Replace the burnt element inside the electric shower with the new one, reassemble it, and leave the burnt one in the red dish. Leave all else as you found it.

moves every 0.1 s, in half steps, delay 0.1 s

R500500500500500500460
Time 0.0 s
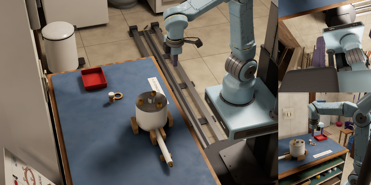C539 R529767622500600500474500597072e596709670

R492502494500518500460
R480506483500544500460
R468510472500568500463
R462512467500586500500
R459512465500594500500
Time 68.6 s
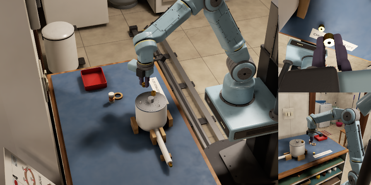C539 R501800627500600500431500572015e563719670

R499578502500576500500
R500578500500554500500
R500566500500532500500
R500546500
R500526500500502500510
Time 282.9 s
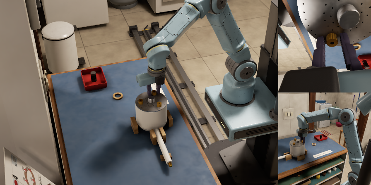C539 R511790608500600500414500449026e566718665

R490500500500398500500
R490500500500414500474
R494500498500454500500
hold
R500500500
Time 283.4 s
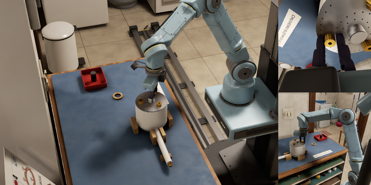C539 R509789609500600500466500406017e563720667

R500500500500500500500
hold
hold
hold
R504500498500544500500
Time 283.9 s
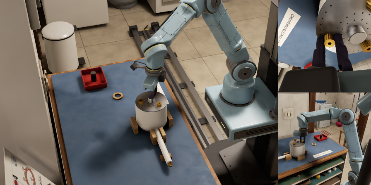C539 R509789609500600500466500406016e563720667

R505500496500586500500
R505500494500602500500
R504500495500602500500
R502500494499602502500
R500500493499602502500
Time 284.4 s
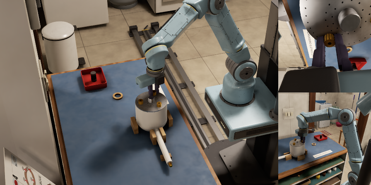C539 R510790607500600500405500468016e567719663

R500500493500604500500
R499500492499602502500
R497500493499602502500
R496500495500602500500
R496500495500602500500
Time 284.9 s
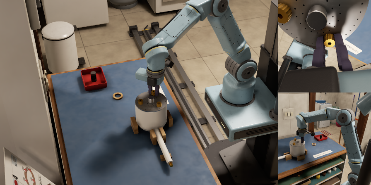C539 R510790605500600500420500561016e569719659

R495500496500602500500
R492500497500606500500
R493500500500608500500
R492500501500608500500
R493500503500608500500
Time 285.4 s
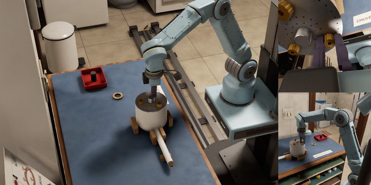C539 R508790604500600500508500600016e570719654

R492500504500606500500
R494500505500606500500
R495500506500606500500
R497500508500608500500
R499500509500608500500
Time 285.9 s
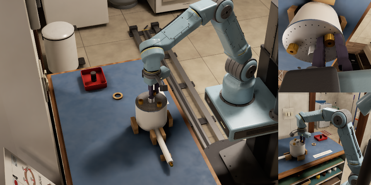C539 R507790605500600500589500546016e572719651

R499500509500608500500
R500500510500606500500
R501500508500608500500
R504500508500606500500
R504500508498606499500
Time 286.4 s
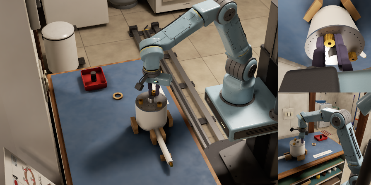C539 R506790607500600500586500449016e576719648

R505500506498596499510
R505500504500558500500
hold
R500500500500502500500
R497500500500490500500
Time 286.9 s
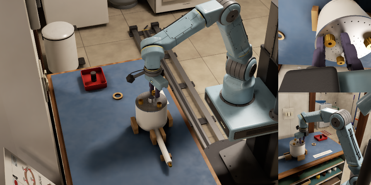C539 R507790608500600500554500416027e577719646

R494500501500452500500
R490500500500416500500
R491500496500400500500
R494500491500396500500
R497500488500394500500
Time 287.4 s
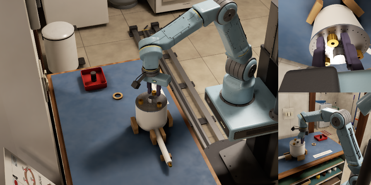C539 R505790607500600500596500474027e574719648

R498500489500392500500
R501500488502394501500
R505500489502396501500
R507500490500394500500
R507500493500392500500e487498518
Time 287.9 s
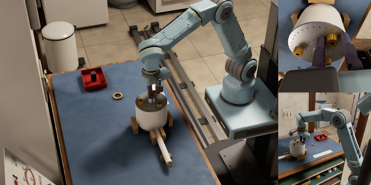C539 R506790604500600500574500567027e571720651

R509500494500392500500
R511500495502394501500
R512500497502394501500
R513500499500394500500
R510500503500394500500
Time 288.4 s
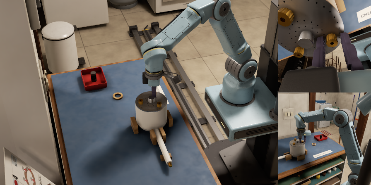C539 R509790603500600500481500598027e569719655

R509500504500396500500
R510500507500394500500
R509500509500394500500
R506500509502398501500
R503500510502398501500
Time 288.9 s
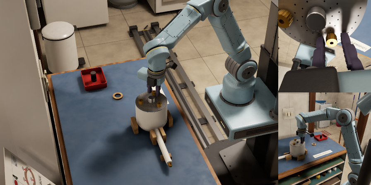C539 R511790605500600500408500539027e569718660

R502500511500398500500
R501500513500398500500
R497502510500396500500
R496500509500400500500
R493500510500400500500
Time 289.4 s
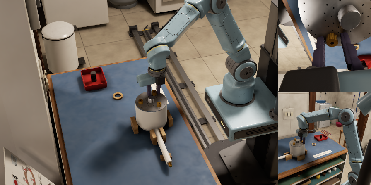C539 R511790608500600500416500447027e567718665

R493500507500398500500
R490500500500396500500
R490500497500412500473e475512514
R494500498500452500500
hold
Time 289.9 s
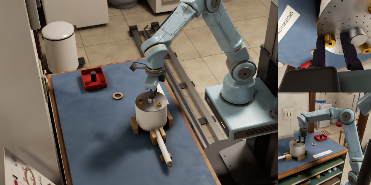C539 R509790609500600500479500402018e562720668

R501500498500498500500
R500500500
hold
hold
hold
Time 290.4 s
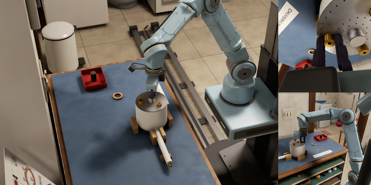C539 R509790609500600500480500402016e562720668

R503500500500544500500
R505500496500588500500
R506500495500600500500
R505500494500602500500
R504500495500602500500
